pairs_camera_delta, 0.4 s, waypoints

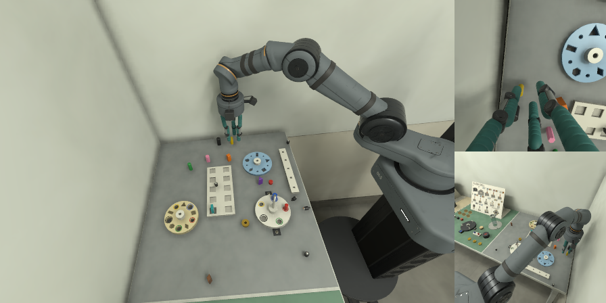R 29 -67 923, 9 67 74, 82 37 -44, 32. Base. Camera 711, -9 -66 -74

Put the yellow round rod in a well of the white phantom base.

position x=-9 y=-8 z=+17 rotation rx=+0.6 ry=-0.5 rz=+0.3 | base forward=+0 left=+0 turn_left=+0.0
